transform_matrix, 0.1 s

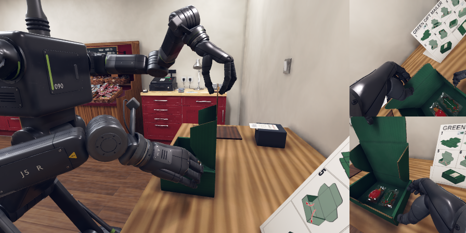R 499 -155 933, 1 62 -78, 100 3 4, 73, tips 15 3 124, 20 91 125, 4 91 125, -12 92 122, -27 93 108. L 596 -35 1131, 2 0 -100, -96 27 -2, 15, tips 15 -31 125, 21 -61 126, 4 -62 125, -13 -62 122, -28 -64 109. Base. Camera 578 -570 1189, -19 95 -25, 98 19 -2
right matrix: -0.051 0.999 0.011 0.499 0.782 0.033 0.622 -0.155 0.621 0.040 -0.783 0.933; gripper: 0.073; thumb: 0.015 0.003 0.124; index: 0.020 0.091 0.125; middle: 0.004 0.091 0.125; ring: -0.012 0.092 0.122; little: -0.027 0.093 0.108
left matrix: -0.269 -0.963 0.018 0.596 -0.963 0.269 0.001 -0.035 -0.006 -0.017 -1.000 1.131; gripper: 0.015; thumb: 0.015 -0.031 0.125; index: 0.021 -0.061 0.126; middle: 0.004 -0.062 0.125; ring: -0.013 -0.062 0.122; little: -0.028 -0.064 0.109
base: 0.000 0.000 0.000

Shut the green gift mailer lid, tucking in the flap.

right matrix: -0.046 0.999 0.004 0.499 0.783 0.034 0.621 -0.155 0.620 0.032 -0.784 0.915; index: 0.021 0.091 0.125; ring: -0.012 0.093 0.121
left matrix: -0.269 -0.963 0.017 0.596 -0.963 0.269 0.000 -0.036 -0.005 -0.017 -1.000 1.128; gripper: 0.006; thumb: 0.015 -0.036 0.125; index: 0.021 -0.055 0.126; middle: 0.004 -0.057 0.125; ring: -0.013 -0.057 0.122; little: -0.028 -0.059 0.109
